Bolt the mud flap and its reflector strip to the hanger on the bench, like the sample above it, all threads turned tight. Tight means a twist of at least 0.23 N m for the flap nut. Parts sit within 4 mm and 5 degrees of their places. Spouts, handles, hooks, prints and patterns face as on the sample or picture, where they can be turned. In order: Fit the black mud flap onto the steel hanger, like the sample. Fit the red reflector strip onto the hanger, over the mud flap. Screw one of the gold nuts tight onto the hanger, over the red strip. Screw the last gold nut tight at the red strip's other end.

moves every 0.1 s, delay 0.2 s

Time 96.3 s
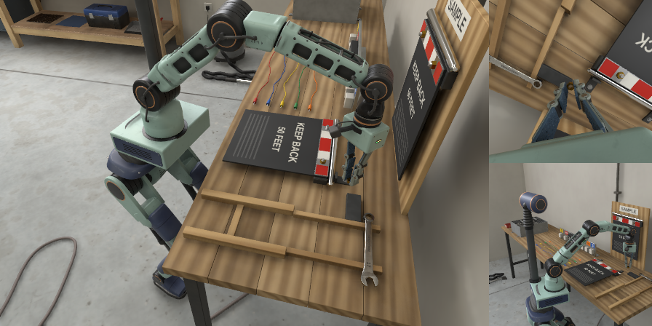C542 R572664423500600498436501577016e490570451

R500499540501456501500
R500499540501457501500
R500500540501456500500
R500501539500456500500
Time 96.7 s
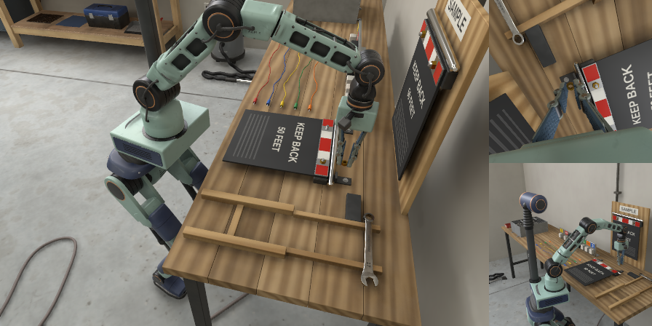C542 R571663441500600499402500521016e488567454

R500501539500457500500
R500501541500456501500
R500501540501456501500
R500501539501456501500
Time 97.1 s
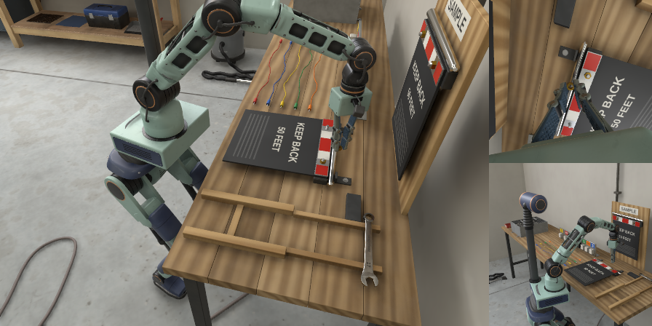C542 R571664458500600499410500456016e488565456

R500501539500457501500
R500502539500458500500
R500503539501457500500
R500503535501461501500
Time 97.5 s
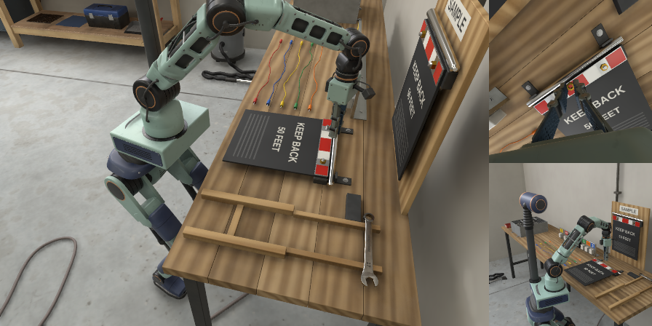C542 R571664476500600499456499410016e490566458

R500504529500466501500
R500506523500473500500
R500506517501479500500
R500505511501486500500
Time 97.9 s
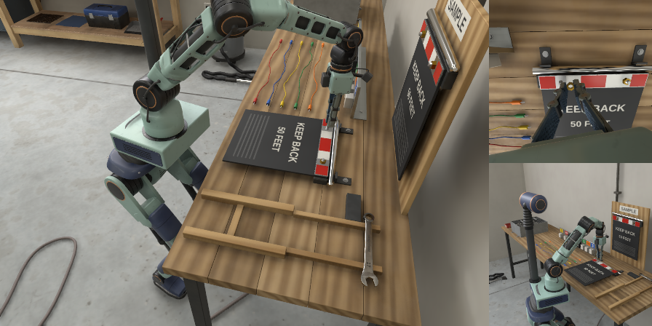C542 R570666490500600499511499401016e493569459

R500503505500492500500
R500501503
hold
R500500500500500500500
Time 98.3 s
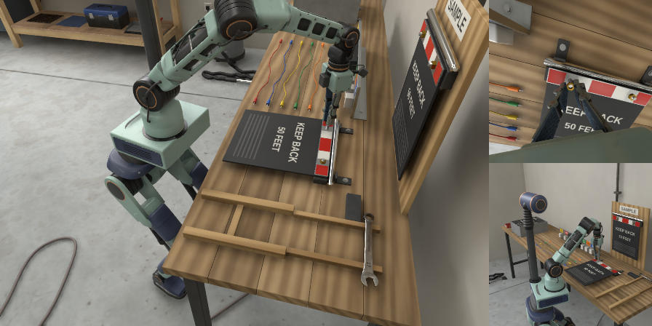C542 R570667494500600499529499404016e494570460

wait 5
R500501500
R501502499
R501504499
R501504499
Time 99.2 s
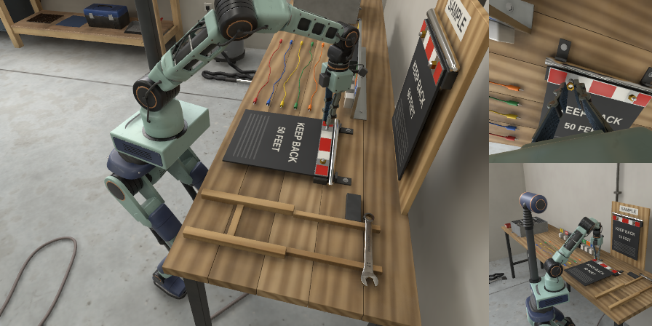C542 R570668494500600499529499404016e494570459

R501504499501500500500
R501505500
R501505500
R500505500
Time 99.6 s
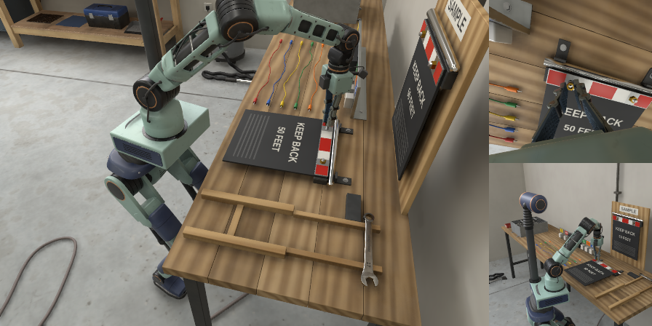C542 R571669494500600500529500404016e495571459

R499504500
R500504500
R500504500
R500504500
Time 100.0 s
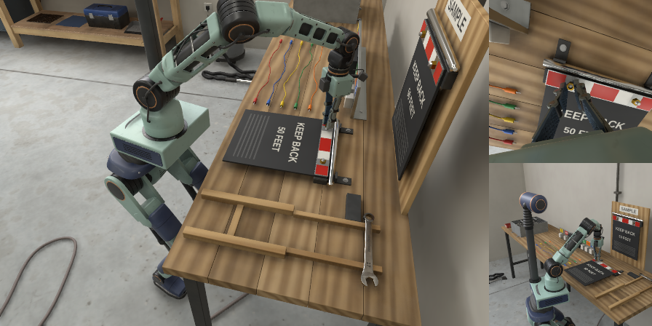C542 R571671494500600500529500404016e496572459

R500503500
hold
R500500500
hold
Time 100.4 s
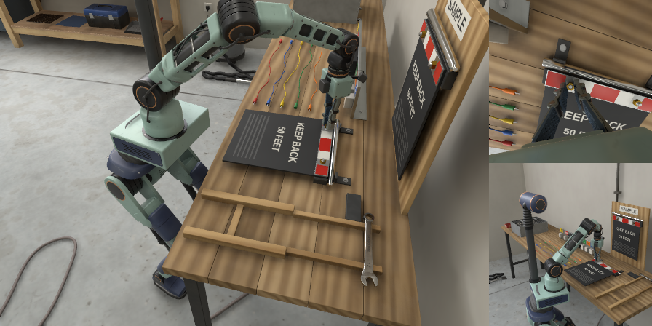C542 R571672494500600500529500404016e496572459

hold
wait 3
R500500500500524500500
R500501500500548500500
R500501500499557500500
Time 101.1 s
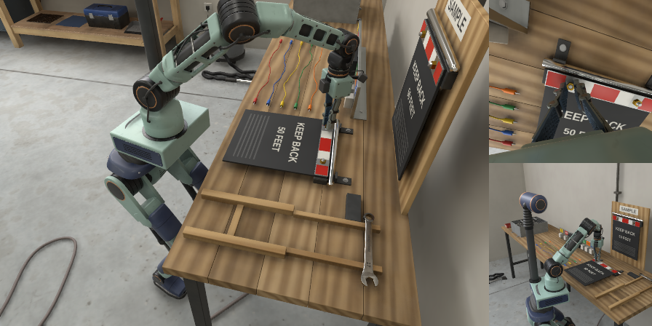C542 R571672494500600500525500403016e496571460

R500501500499557500500
R500501500499557499500
R500501501499557499500
R500501501500558500500
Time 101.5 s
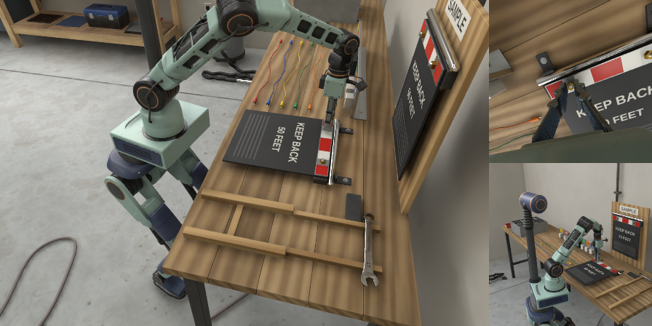C542 R571672494500600500445500417016e494568466

R500501501500558500500
R500501501499557499500
R500501501499557499500
R501501501500557499500
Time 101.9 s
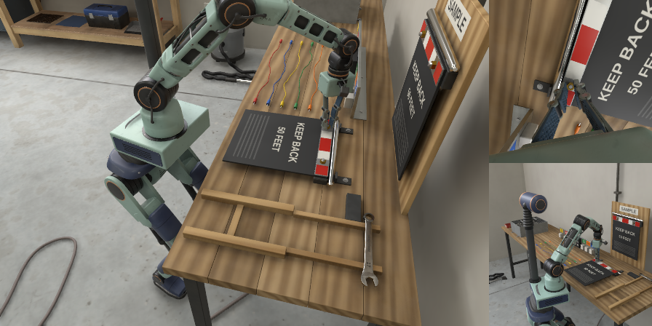C542 R571672493500600500401500489016e493566473

R501501501500557499500
R501501501500557499500
R501501501500557499500
R501501501500558499500
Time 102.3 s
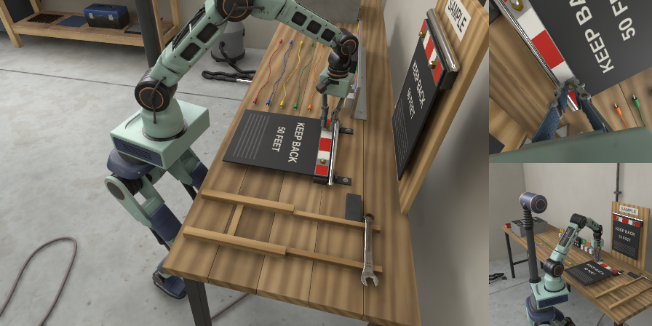C542 R570672493499600500434500575016e493565479

R501501501499557499500
R501501500499558499500
R501501500499557499500
R501501500500557499500
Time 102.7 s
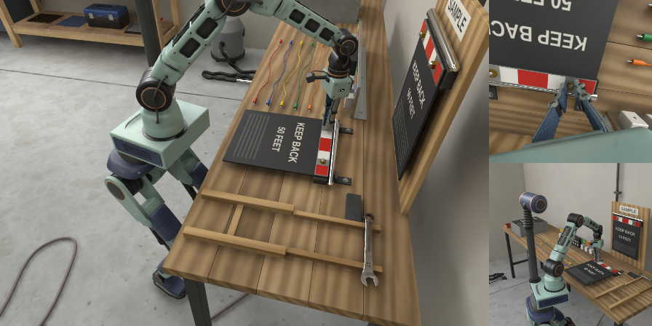C542 R570672494499600500504500600016e492564485

R501501500500558499500
R501501500499557500500
R501501499499558500500
R501501499499557499500
